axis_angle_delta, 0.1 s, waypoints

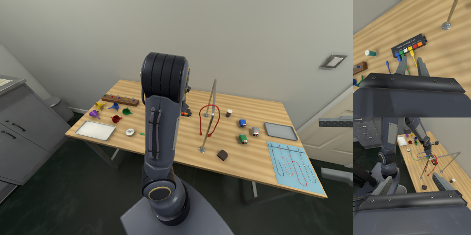R 329 -45 522, -18 79 -59, 94 32 14, 110. L 424 490 188, 45 39 -80, 19 -92 -35, 28. Camera 23 60 741, 43 50 -75, 76 -65 0

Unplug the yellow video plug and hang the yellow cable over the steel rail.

right position: 0.1 -0.1 0.0
left position: -0.7 0.5 -2.5; rotation: -0.51 -0.25 0.82 5.2
